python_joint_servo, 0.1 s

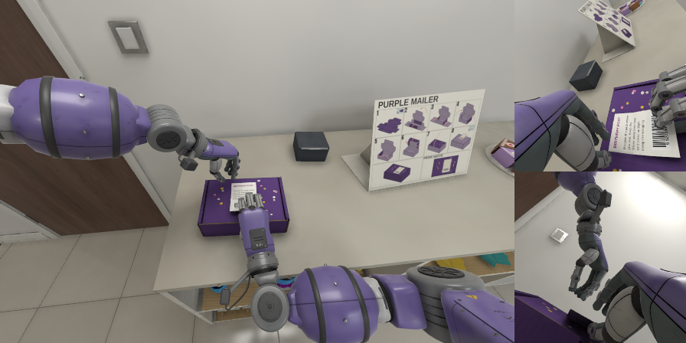R joints 59 27 -96 114 -67 -83 98, 439 33 104, 85 18 -49, 49 6 87, 19, tips 15 30 124, 21 63 126, 4 64 125, -13 65 121. L joints 129 42 -122 104 85 -28 14, 526 84 131, 1 0 -100, -62 78 -1, 16, tips 14 -31 124, 23 -61 128, 4 -62 125, -13 -60 122. Torso joints 438. Base. Head 0 46. Camera 164 0 523, 70 0 -72, 0 -100 0
right.servo_j([1.033, 0.473, -1.668, 1.995, -1.164, -1.446, 1.710])
right.gripper.move(0.019)
right.move_thumb(0.015, 0.030, 0.124)
right.move_index(0.021, 0.063, 0.126)
right.move_middle(0.004, 0.064, 0.125)
right.move_ring(-0.013, 0.065, 0.121)
left.servo_j([2.243, 0.735, -2.134, 1.818, 1.485, -0.495, 0.236])
left.gripper.move(0.016)
left.move_thumb(0.014, -0.031, 0.124)
left.move_index(0.023, -0.061, 0.128)
left.move_middle(0.004, -0.062, 0.125)
left.move_ring(-0.013, -0.060, 0.122)
torso.move(0.438)
base.move(0.000, 0.000, 0.000)
head.move(-0.001, 0.799)

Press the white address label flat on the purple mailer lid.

right.servo_j([1.032, 0.473, -1.668, 1.993, -1.164, -1.446, 1.711])
right.move_thumb(0.016, 0.030, 0.124)
left.servo_j([2.185, 0.710, -2.072, 1.900, 1.097, -0.599, 0.746])
left.gripper.move(0.030)
left.move_thumb(0.014, -0.024, 0.124)
left.move_index(0.022, -0.069, 0.126)
left.move_middle(0.004, -0.069, 0.126)
left.move_ring(-0.013, -0.069, 0.122)
head.move(-0.002, 0.799)
